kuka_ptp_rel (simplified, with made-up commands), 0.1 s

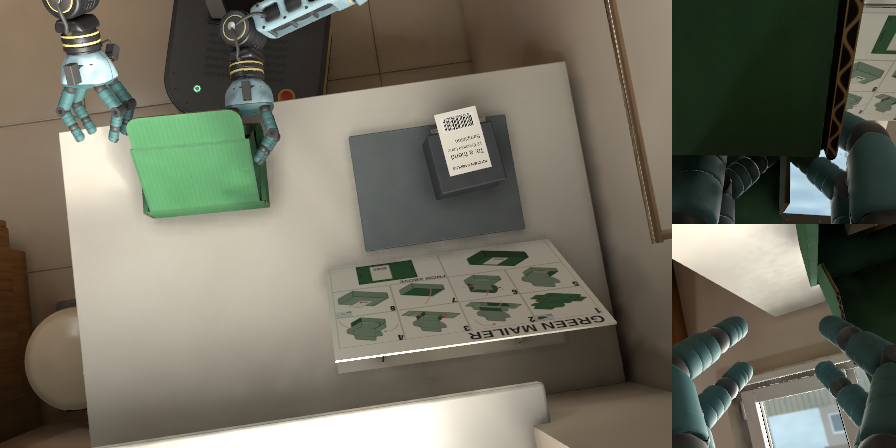R joints 15 49 -66 129 -22 -64 1, 431 -111 955, 82 15 -54, -2 97 24, 47, tips 19 -32 131, 19 31 131, -19 31 131, -19 -32 131. L joints 6 30 -71 95 -74 -78 21, 440 142 904, 98 19 -7, -20 98 -1, 0, tips 19 8 130, 19 -5 130, -19 -7 130, -19 6 130. Torso joints 811. Base. Camera 685 306 2134, -12 -1 -99, -10 100 0

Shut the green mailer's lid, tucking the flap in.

R: PTP_REL {A1 1.06, A2 -0.63, A3 2.03, A4 0.52, A5 4.87, A6 -2.24, A7 0.51}
R: GRIP(46.7)
L: GRIP(0.2)
